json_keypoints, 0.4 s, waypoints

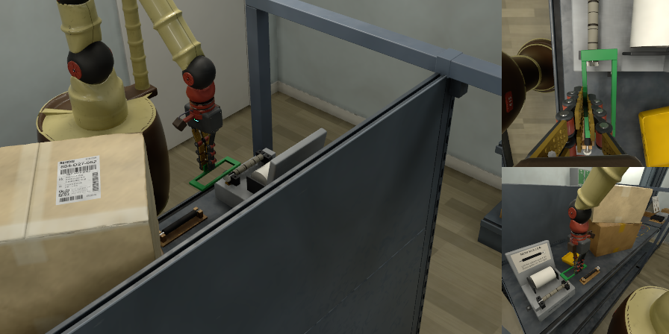R 431 85 157, -1 2 -100, 100 9 -1, 5. Camera 1644 -802 1236, -61 52 -59, 67 74 -5
{"arm": {"points": [432.8, 82.8, 276.7, 418.8, 83.7, 156.8, 443.5, 85.9, 156.5]}}

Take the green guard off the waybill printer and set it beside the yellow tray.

{"arm": {"points": [495.8, -22.4, 208.7, 484.7, -23.6, 88.8, 504.6, -20.9, 88.6]}}
